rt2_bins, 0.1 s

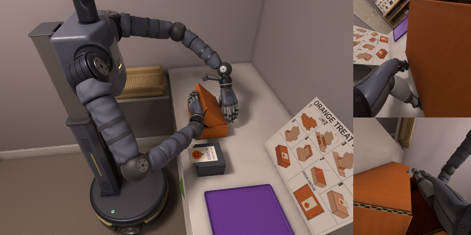R 500 -16 900, 75 58 -32, -54 82 21, 29, tips 56 104 74, 27 143 97, 4 153 102, -18 145 97, -40 123 85. L 593 -12 855, -1 0 -100, -8 100 0, 96, tips 15 12 123, 22 -108 123, 4 -107 125, -12 -107 122, -28 -105 102. Base. Camera 316 -847 1602, 3 74 -67, 100 -7 -3

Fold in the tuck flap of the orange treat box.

0 117 128 133 127 142 129 177 128 128 128 128 128 128 128 128 128 128 128 128 128 128 128 128 128 128 128 128 128 0 128 128 128 128 128 128 128 128 128 128 128 128 128 128 128 128 128 128
